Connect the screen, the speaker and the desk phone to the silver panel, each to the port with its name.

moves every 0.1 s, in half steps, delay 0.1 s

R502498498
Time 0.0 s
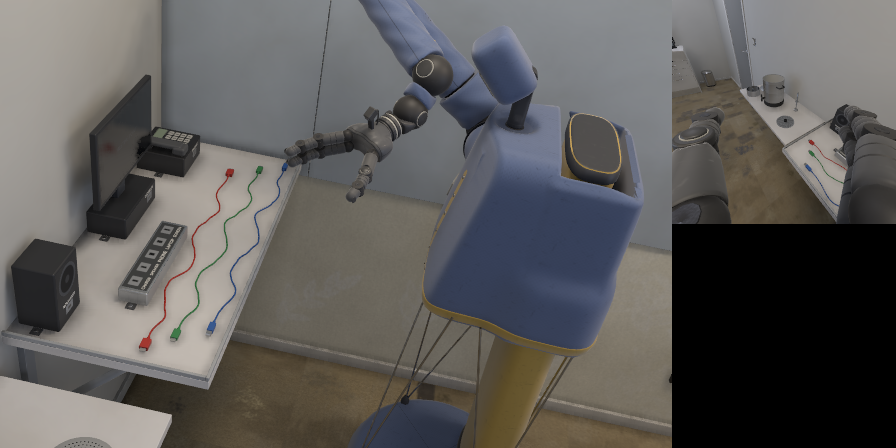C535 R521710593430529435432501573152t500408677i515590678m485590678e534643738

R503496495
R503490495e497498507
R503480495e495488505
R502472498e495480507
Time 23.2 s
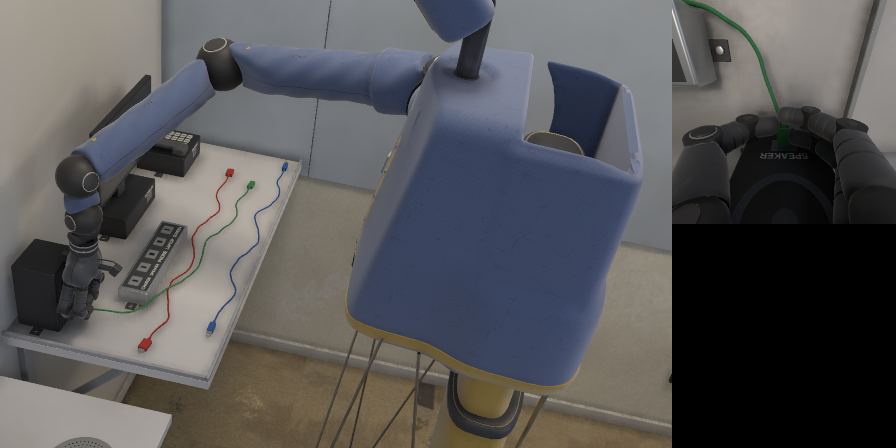C535 R395815589495600500478499402003t500483660i515501659m485516661e461690667

R484496501
hold
hold
R490498502
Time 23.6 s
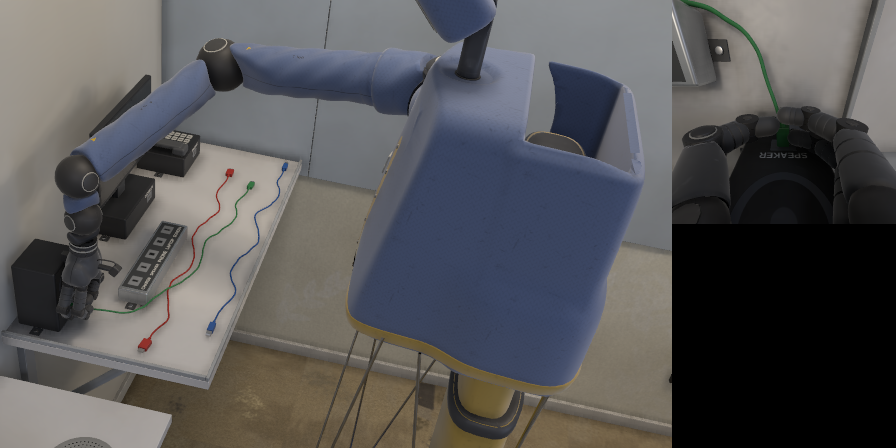C535 R395815589495600500478499403003t500483660i515501659m485516661e460690667

R496498501
R500498500
R503498497500498500500
hold
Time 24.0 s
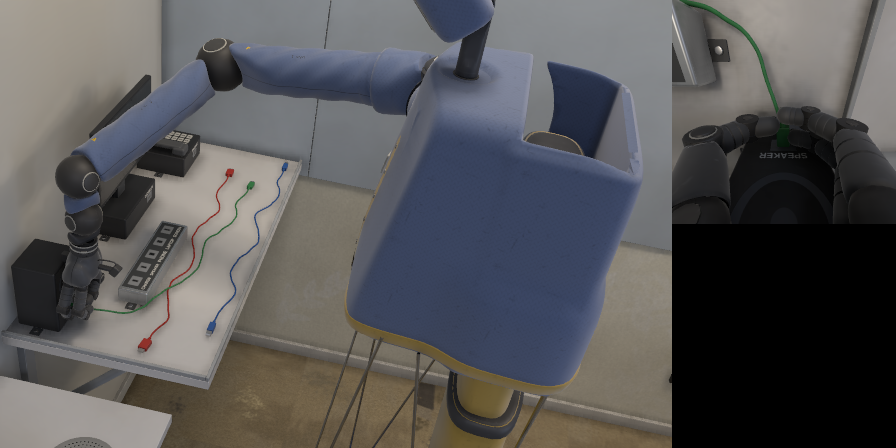C535 R395815589494600500478499403003t500483660i515501659m485516661e461690668

hold
R496498499
R490498500
Rt500522485i500486491m500480489
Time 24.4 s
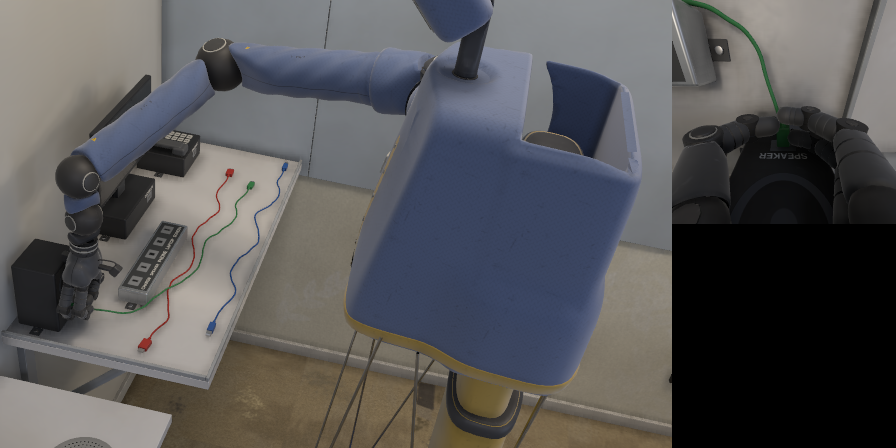C535 R395815589495600500478499402003t500483660i515501659m485516661e461690668

R490498500t500524484i500484490m500478488
R490498500
Ri500484489
Rt500523484
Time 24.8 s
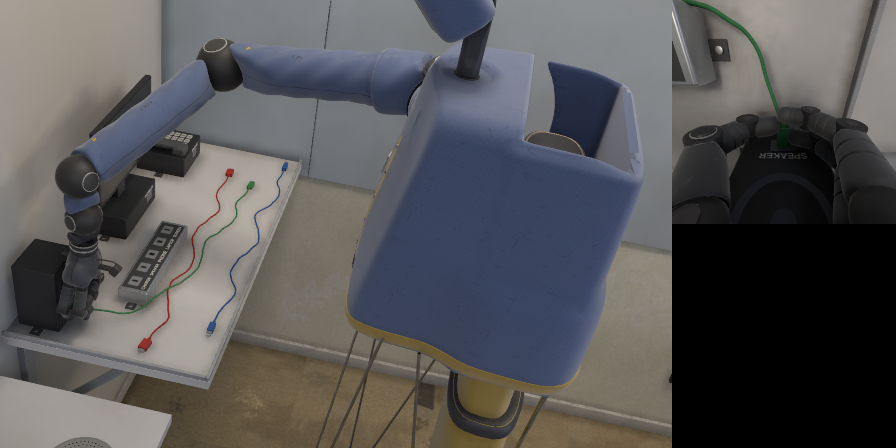C535 R395815589495600500478499402003t500483660i515501659m485516661e461690667

R492498500t500516489i500494494m500486492
R494498499t500502496i500511499m500500496
Rt500491499i500522501m500509499
R496496499t500489500i500523501m500511499
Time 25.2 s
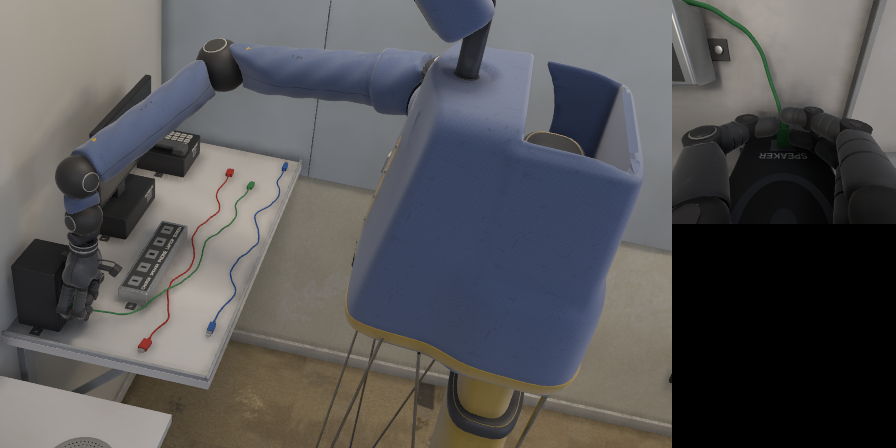C535 R395815589494600500478499402007t500482658i515507658m485517660e461690667

Rt500488501i500519502m500510500
Rt500494500i500508500m500505500
Rt500499500i500502500m500501500
R504494499i500499500
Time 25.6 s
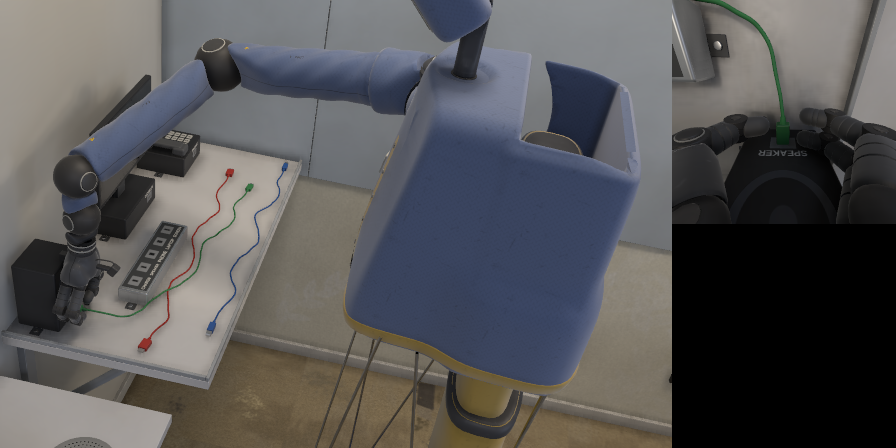C535 R394815589494600500478499402034t500471658i515527660m485527660e461690667

R508476498e499486504
R516456497t500501500e501474512
R523440493498502502500e505468521
R531436493499506504500
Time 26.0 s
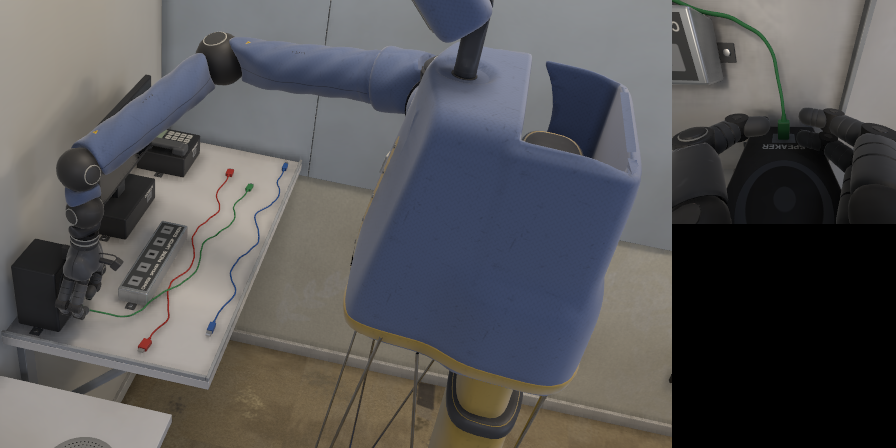C535 R396809589494600500478499402032t500472659i515526660m485527660e461687669

R543440492497512513500
R556448496496520519500
R567458518497526521500
R572468546496528519500
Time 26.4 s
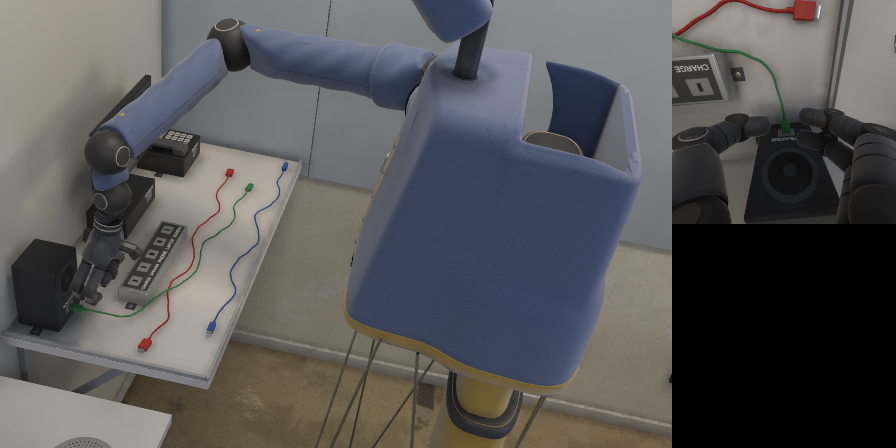C535 R408796589481598499466493406032t500472659i515526660m485527660e468681683

R569482571497528513500e564496586
R562490587497526507500e568494583
R556494594499524504500e571494579
R554496597500522502500
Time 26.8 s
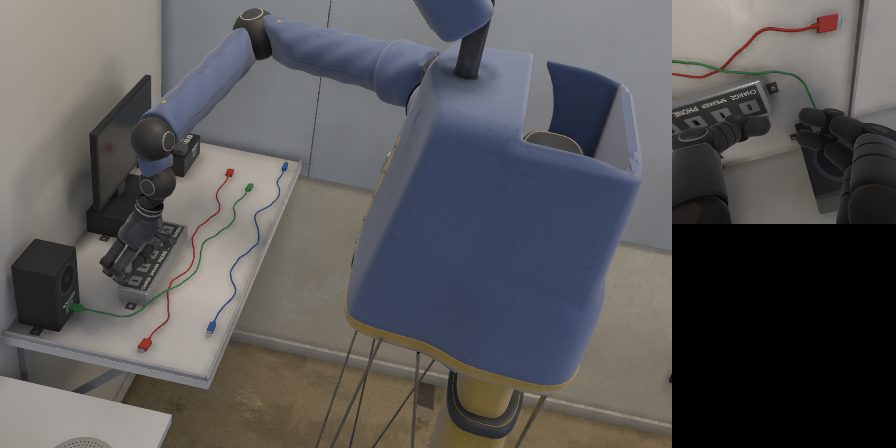C535 R420794604474596501451488414032t500472659i515526660m485527660e478680696

R556494594500522502500
R556496596500524502500
R554496595500524502500e583492570
R554496597500524502500e589492568
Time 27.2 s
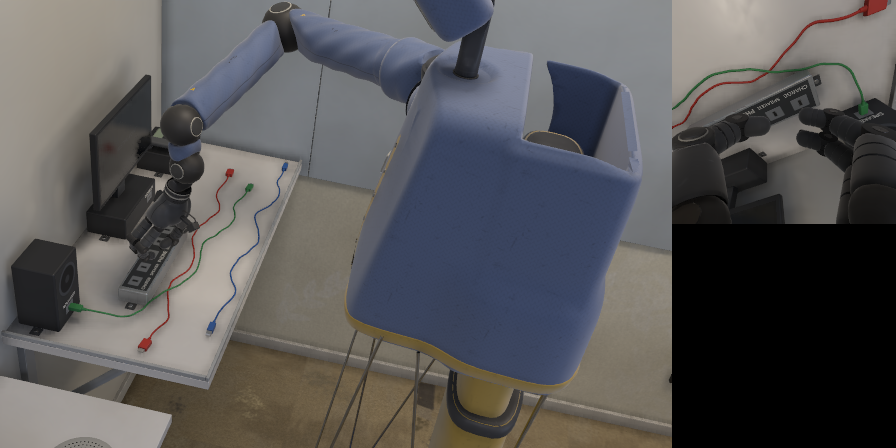C535 R431793625472596506437486424032t500472659i515526660m485527660e495680712

R552496595500524502500e592494566
R553498599500524500500e598494562
R551498599500524500500e596490555
R549500600500526500500e598490552
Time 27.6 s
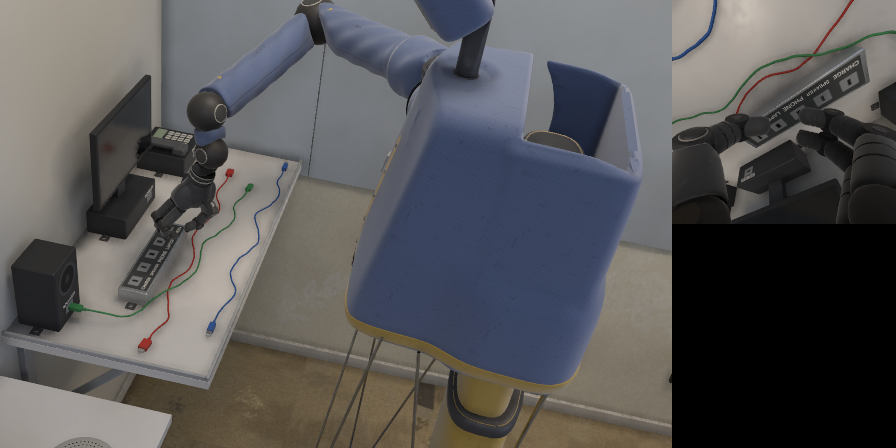C535 R442793647472596510425485436032t500472659i515526660m485527660e514678726

R546502598498526498500e601492547
R545502601497526497500e602492545
R543502601497526497500e598492538
R543504601497528497500e596490534
